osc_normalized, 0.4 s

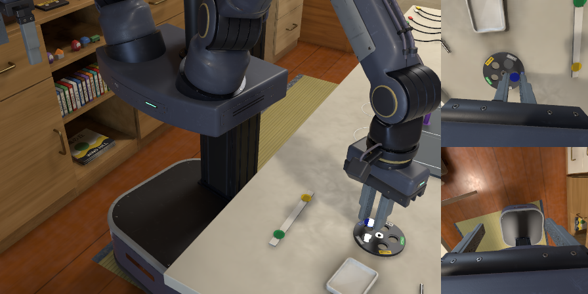R 443 47 218, 0 0 -100, 0 -100 0, 110. L 196 640 28, 0 0 -100, -14 -99 0, 17. Camera 752 835 553, -59 -56 -59, -69 72 0

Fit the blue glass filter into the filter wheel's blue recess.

[0.000, 0.000, 0.000, 0.000, 0.000, 0.000, -1.00, -0.010, -0.002, -0.032, 0.000, 0.000, 0.000, 0.78]
